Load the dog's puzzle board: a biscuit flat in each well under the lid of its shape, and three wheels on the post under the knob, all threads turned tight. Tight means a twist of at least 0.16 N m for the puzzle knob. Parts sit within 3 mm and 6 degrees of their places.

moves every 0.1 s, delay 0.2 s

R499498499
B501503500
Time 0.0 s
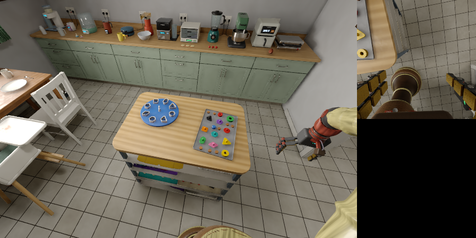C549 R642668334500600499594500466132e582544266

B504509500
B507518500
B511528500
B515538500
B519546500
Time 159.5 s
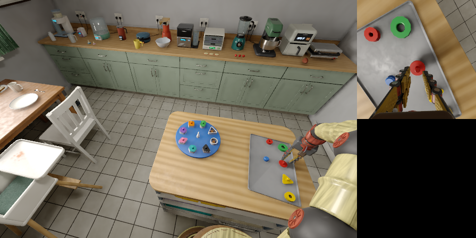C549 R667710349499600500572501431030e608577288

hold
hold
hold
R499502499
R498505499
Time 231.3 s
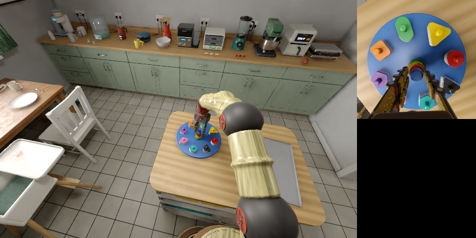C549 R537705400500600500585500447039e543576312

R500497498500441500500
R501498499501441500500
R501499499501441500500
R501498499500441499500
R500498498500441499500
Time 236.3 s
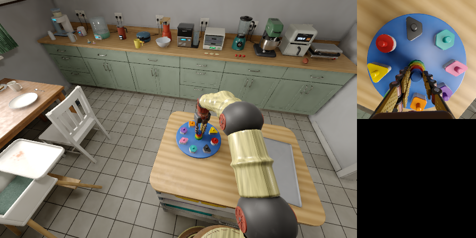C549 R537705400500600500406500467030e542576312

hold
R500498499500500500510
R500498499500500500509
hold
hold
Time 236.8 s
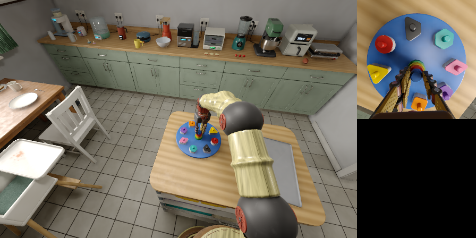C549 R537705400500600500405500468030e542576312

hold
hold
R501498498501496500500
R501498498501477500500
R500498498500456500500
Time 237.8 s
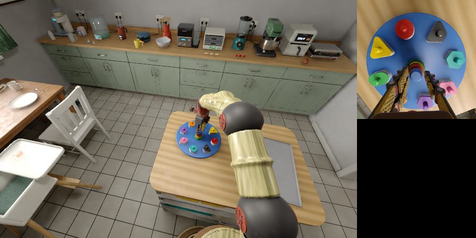C549 R537705400500600500449500414039e543576312

R501498498500441500500
R501498498500441499500
R501498499501441499500
R500498498500441500500
R501498498500441500500
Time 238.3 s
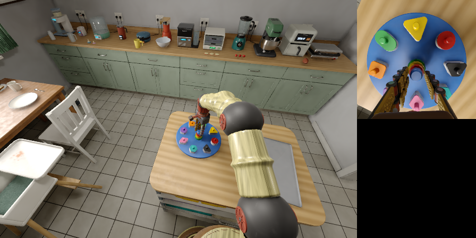C549 R537705400500600500548500412039e543576312

R501498499500442500500
R501498499500442500500
R500498499500441500500
R500498499501441500500
R500498498501441499500
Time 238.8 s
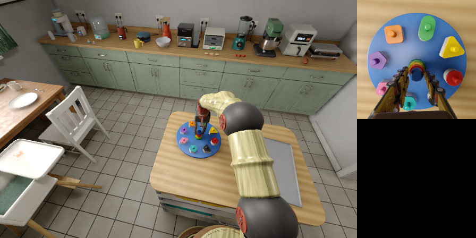C549 R537705400500600500600500496039e543576312

R501498498500441499500
R501498498500441499500
R501498499500441500500
R501498499500441500500
R501498499500441500500
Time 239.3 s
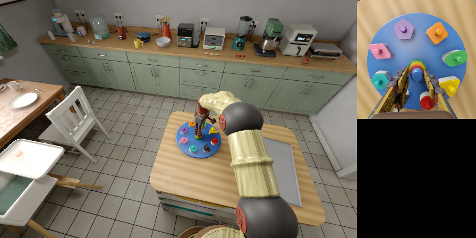C549 R537705400500600500555500584039e543576312

R500498498500442500500
R500498498501445500500
R500498498501464500500
hold
R501497499500498500500
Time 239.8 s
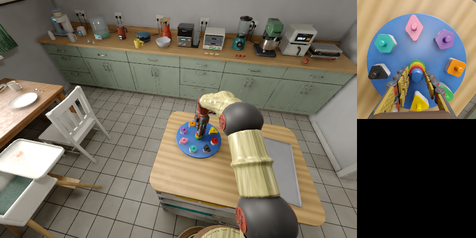C549 R537705400500600500458500591039e543576312

R501498499500500500484
R501498499
hold
hold
hold
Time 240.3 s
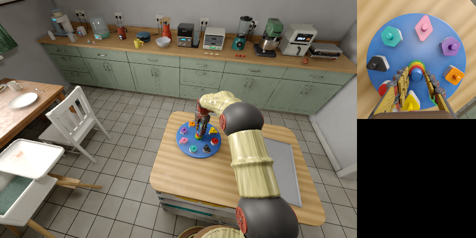C549 R537705400500600500446500584039e543576312

hold
hold
hold
R501498498500504500500
R501498498500523500490
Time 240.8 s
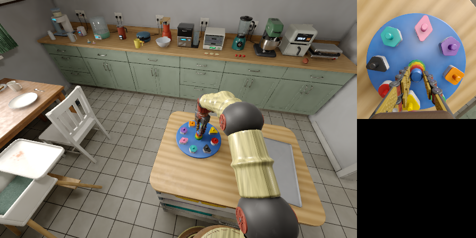C549 R537705400500600500446500584030e543576312

R501498498500544500500
R501498498500556500500
R501498498500559501500
R501498498500559501500
R501498498500559501500
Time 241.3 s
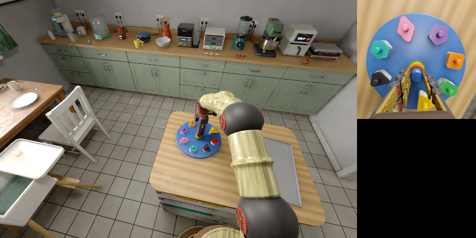C549 R537705400500600500494500600030e543576311

R501498497500559500500
R501498497500559501500
R500498497500559501500
R500498497499559501500
R500498497499559501500
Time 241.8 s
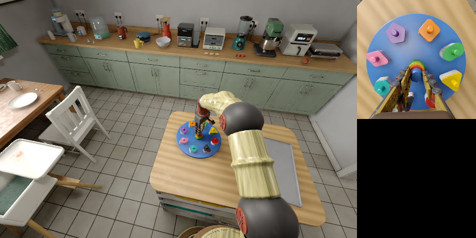C549 R537705400500600501582499557030e543576311

R500498497499559501500
R500498497500559501500
R500498497500559501500
R500498497500559501500
R500498497500559501500
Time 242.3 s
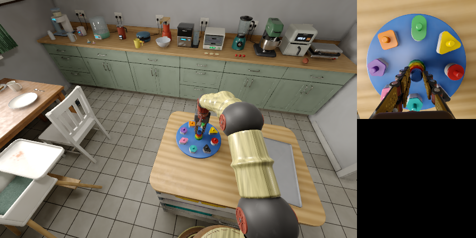C549 R537705400501600500591500459030e542576311

R499498498500560501500
R499498498500560501500
R499498498501559501500
R499498498501559501500
R499498498501559501500
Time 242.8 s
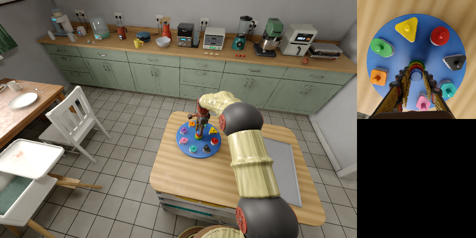C549 R537705400501600500511500401030e542577312

R500498498501559501500
R500498498501559501500
R500498498500555501500
R500498499500536501500
R500498499500515500500
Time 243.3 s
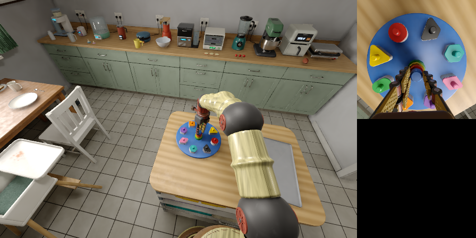C549 R537705400500600500420500440030e542576312

hold
hold
R500498499500500501510
R500498499500500501509e499502506
Re499503506
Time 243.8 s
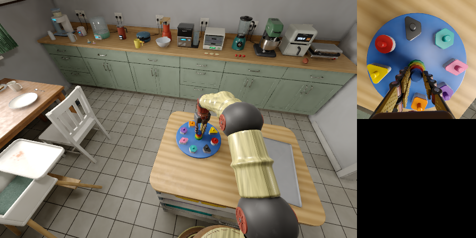C549 R537705400500600500405500468030e542577312

hold
hold
R500498498500500500500
R501498498
hold
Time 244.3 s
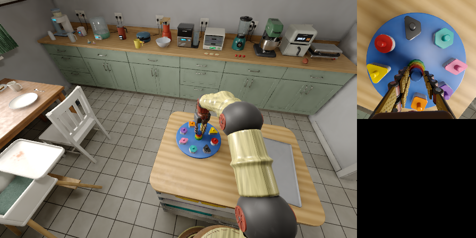C549 R537706400500600500405500468034e542577312

R501498498500496500500
R501498498500477500500
R501498498500456500500
R501498499501444500500
R501498499501441500500
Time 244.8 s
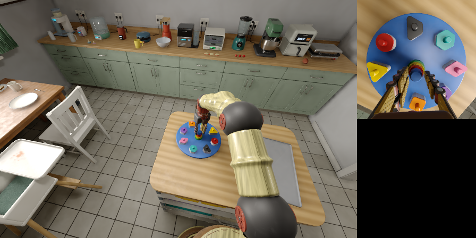C549 R537706400500600500410500457039e543576312

R500498498500441500500
R500498498500441500500
R500498499500441500500
R501498499500441499500
R501498499500441499500
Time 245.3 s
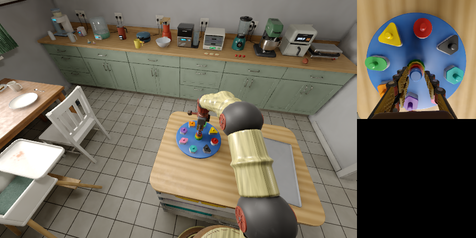C549 R537706400500600500488500401039e543576312

R501498498500441500500
R501498498500442500500
R501498498500442500500
R500498499500441500500
R500498499500441500500
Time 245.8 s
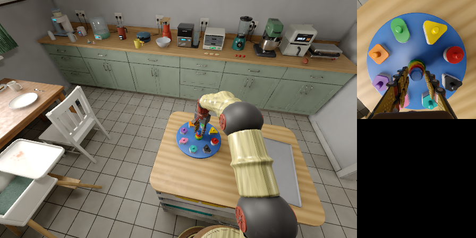C549 R537706400500600500579500439039e543576312

R501499499501441500500
R501499498501441500500
R501498498500441499500
R501497499500441499500
R500498499500441500500
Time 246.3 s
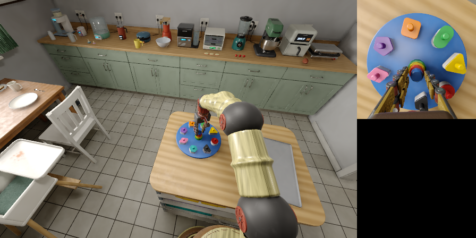C549 R537706400500600500593500537039e543576312

R501498498500442500500
R501498498501442500500
R501498498501441500500
R500498498500441500500
R500498499500445499500
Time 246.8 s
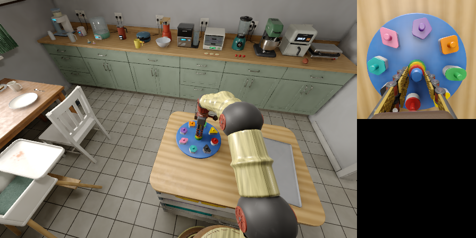C549 R537706400500600500517500599039e543576312

R500498499500464500500
R501498498500485500500
hold
R501498499501500500483
hold
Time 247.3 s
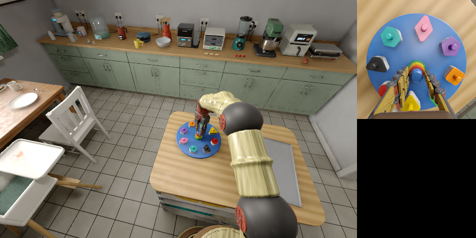C549 R537706400500600500446500584039e543577312

hold
hold
hold
hold
hold
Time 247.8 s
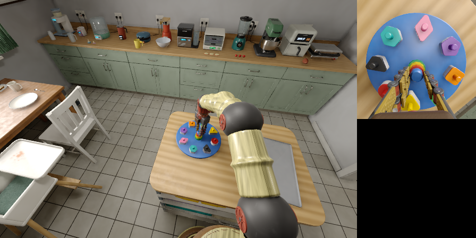C549 R537706400500600500446500584031e543577312

hold
R501498498500504500500
R501498498500523500490
R501498498500544500500
R501498498500556500500
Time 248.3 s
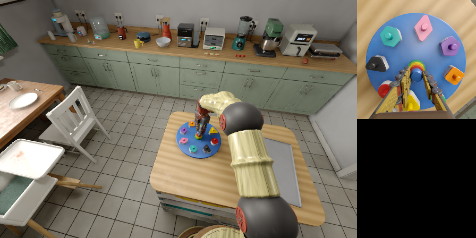C549 R537706400500600501447500585030e543576312

R501498498500559501500
R501498498500559501500
R500498497500559501500
R500498497500559501500
R500498497500559501500
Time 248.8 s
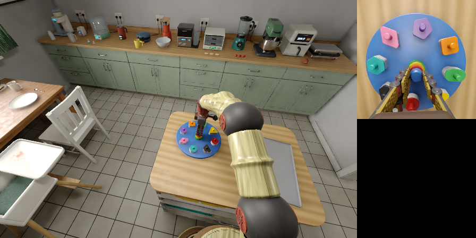C549 R537706400500600501524499597030e543576312

R500498497500559501500
R500498497499559501500
R500498497499559501500
R500498497500559501500
R500498497500559501500
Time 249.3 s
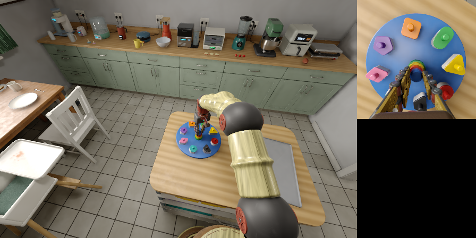C549 R537706400501600501596499529030e542576312

R500498497500559501500
R500498498500559502500
R499498498500559502500
R499498498501559501500
R499498498501559501500
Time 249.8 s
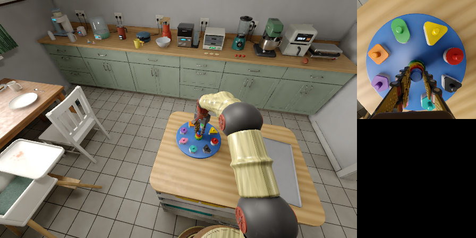C549 R537706400501600500574499433030e542577312

R499498498501559501500
R500498498501559501500
R500498498501559501500
R500498498501559501500
R500498498500559501500
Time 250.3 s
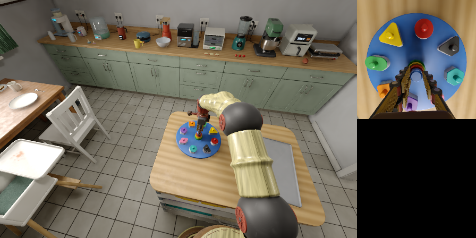C549 R537706400501600500470500405030e542577312

R500498499500555500500
R500498498500536500500
hold
hold
hold
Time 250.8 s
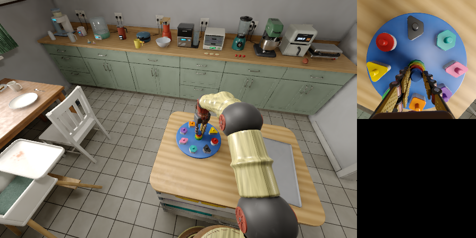C549 R537706400500600500406500466030e543577312

R500498498500500500510
R500498498500500500509
hold
hold
hold
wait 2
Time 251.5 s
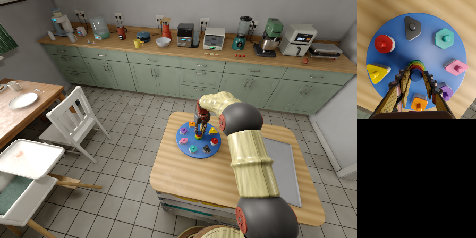C549 R537706400500600500405500468034e542577312

hold
R501498499500488500500
R501497499500466500500
R501497499500448500500
R501498499500442500500
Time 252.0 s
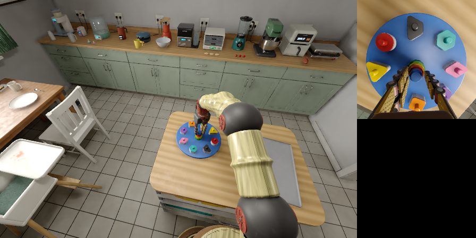C549 R537706400500600500410500457039e542577312

R501498498500441500500
R500498498500441500500
R500498499500441500500
R500498499500441500500
R501498499500441500500
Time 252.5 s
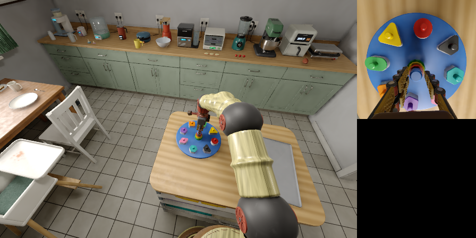C549 R537706400500600500488500401039e543577312

R501498498500442500500
R501498498500442500500
R501498498501441500500
R501498499501441500500
R501498498500441500500
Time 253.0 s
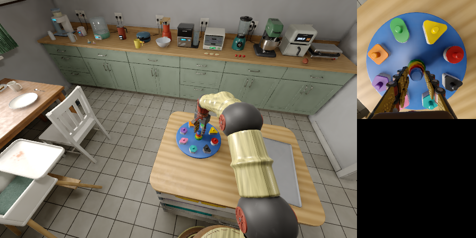C549 R537706400500600500579500439039e543577312

R500498499500441499500
R500498499500441499500
R500498499500441500500
R501498498500441500500
R501498498500441500500
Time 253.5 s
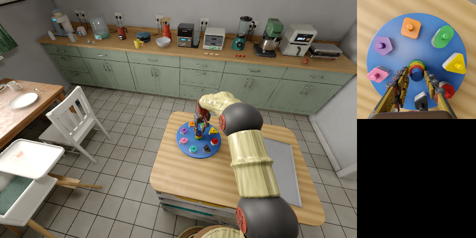C549 R537706400500600500593500537039e543577312

R501498498501442500500
R500498499501442500500
R501498499500441499500
R501498499500441499500
R500498498500441500500
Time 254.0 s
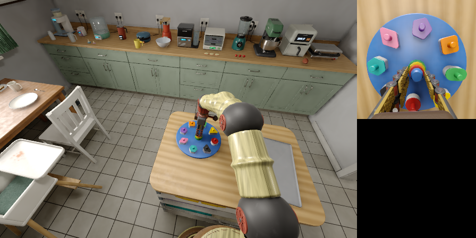C549 R537706400500600500517500599039e543577312

R500498498500454500500
R501498498501475500500
hold
hold
R500498499500501500484
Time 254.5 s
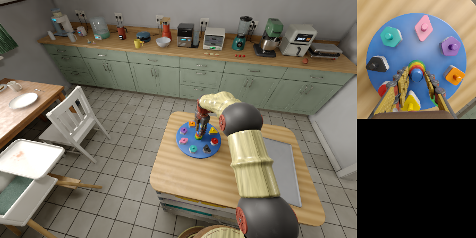C549 R537706400500600500446500584039e543577312

hold
hold
hold
R501498498
hold
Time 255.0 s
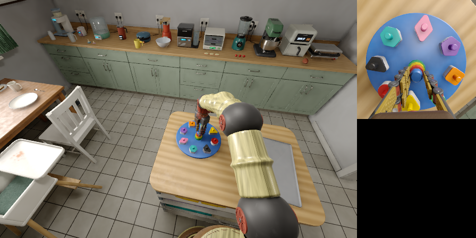C549 R537706400500600500446500584031e543577312

hold
hold
R501498498500512500490
R501498498500534500500
R501498498500551501500
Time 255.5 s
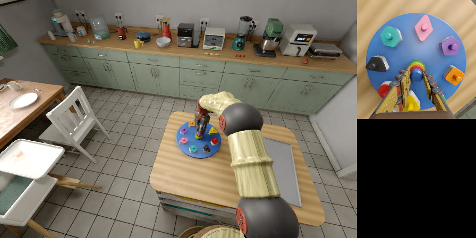C549 R537706400500600500446500584030e543577312

R501498498500558501500
R501498498500559501500
R501498498500559500500
R501498498500559500500
R501498497500559501500
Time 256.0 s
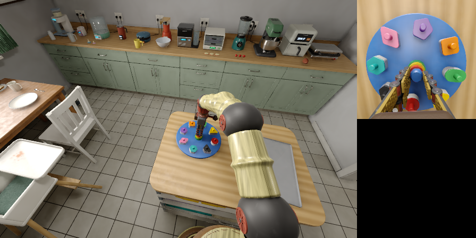C549 R537706400500600500534500594030e543577312

R501498497500559501500
R501498497500559501500
R500498497499559500500
R500498497499559501500
R500498497500558501500
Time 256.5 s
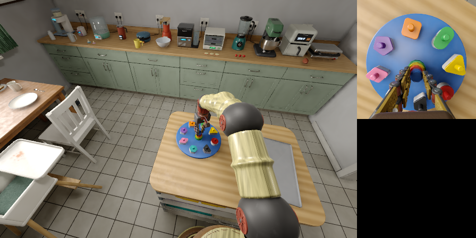C549 R537706400500600501598500519030e543577311

R500498497500558501500
R500498497500559501500
R500498497500559501500
R500498497500559501500
R499498497500559501500
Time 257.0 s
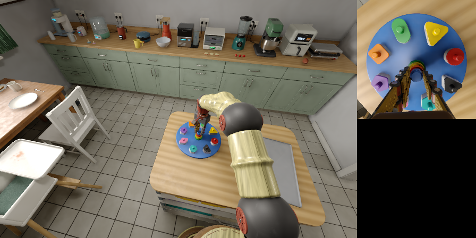C549 R537706400501600501567500426030e542577311

R499498498500559501500
R499498498500559501500
R499498498501559501500
R499498498501559501500
R499498498501554501500
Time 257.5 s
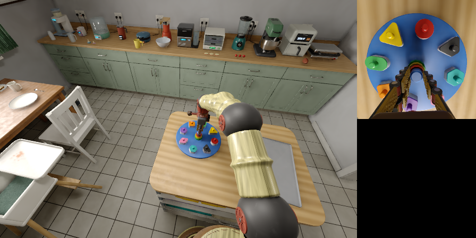C549 R537706400501600500471500404030e542577312

R500498498500545501500
R500498498500535501500
R500498498500526501500
R500498498501518500500
R500498498500513500500
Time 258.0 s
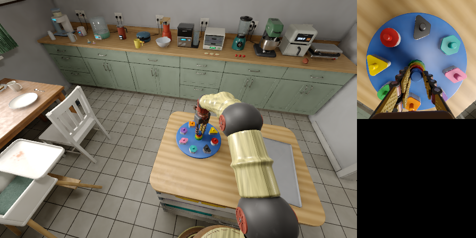C549 R537706400500600500414500449030e543577312

R500498498500508500500
hold
hold
R500498498500501500515
hold
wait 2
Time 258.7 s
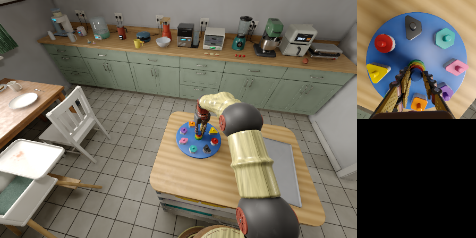C549 R537706400501600500406501467030e542577312

hold
hold
hold
hold
R501497499500500501540
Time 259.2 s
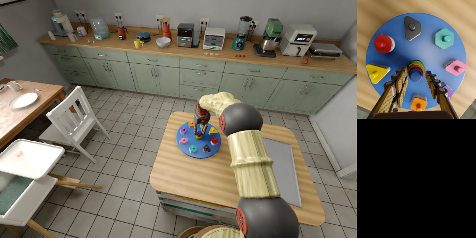C549 R537706400500600500405501468045e542577312

R501490499500500500540
R501481499500500500540
R500466498500500500540
R501454497500500500540
R501444498500500500538
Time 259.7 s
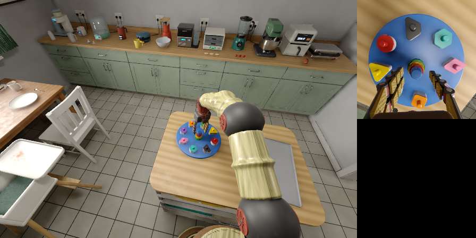C549 R537702400500600500405500468068e543576311

R501442498
R500444499
R500448499
R500460499
R501473499
